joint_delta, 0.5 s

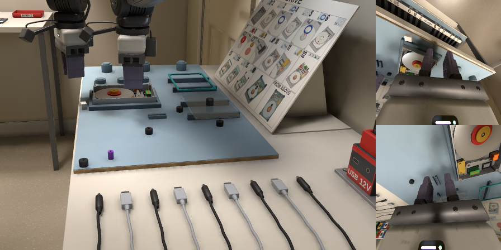R joints 22 16 -123 98 11 -74 -65, 20 -39 90, 0 0 -100, -6 100 0, 28. L joints -22 22 -88 90 -23 -69 -52, -138 51 81, 0 0 -100, -53 85 0, 26. Torso joints 671. Base. Camera 144 -859 347, 0 92 -40, 100 2 3

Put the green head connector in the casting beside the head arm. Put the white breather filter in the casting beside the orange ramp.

R469700500541379608622500 L533392499391531503448500 B500500500
